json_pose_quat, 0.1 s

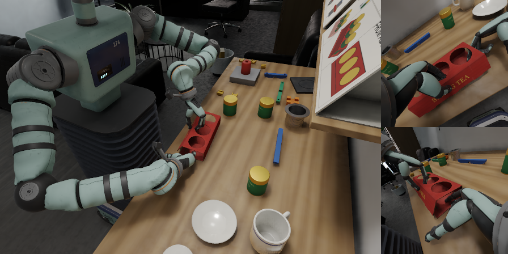R 410 -78 18, -62 58 -54, 75 64 -17, 58, tips 13 -11 103, 13 83 105, 5 36 62. L 394 36 44, -20 -26 -94, -97 -11 24, 2, tips 12 -33 103, 18 -48 104, 4 -47 103. Base. Camera 713 -520 606, -38 65 -66, 88 46 -5
{"right": {"position": [0.410, -0.078, 0.018], "rotation": [0.463, -0.402, -0.779, -0.130], "gripper": 0.058, "thumb": [0.013, -0.011, 0.103], "index": [0.013, 0.083, 0.105], "middle": [0.005, 0.036, 0.062]}, "left": {"position": [0.394, 0.036, 0.044], "rotation": [0.168, 0.745, -0.646, 0.010], "gripper": 0.002, "thumb": [0.012, -0.033, 0.103], "index": [0.018, -0.048, 0.104], "middle": [0.004, -0.047, 0.103]}, "base": [0.000, 0.000, 0.000]}

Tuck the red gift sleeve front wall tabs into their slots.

{"right": {"position": [0.407, -0.080, 0.009], "rotation": [0.469, -0.410, -0.775, -0.110], "gripper": 0.043, "index": [0.004, 0.072, 0.105], "middle": [0.005, 0.037, 0.062]}, "left": {"position": [0.396, 0.034, 0.042], "rotation": [0.149, 0.745, -0.650, 0.028], "gripper": 0.000, "thumb": [0.015, -0.048, 0.097], "index": [0.017, -0.037, 0.100], "middle": [0.004, -0.044, 0.102]}}
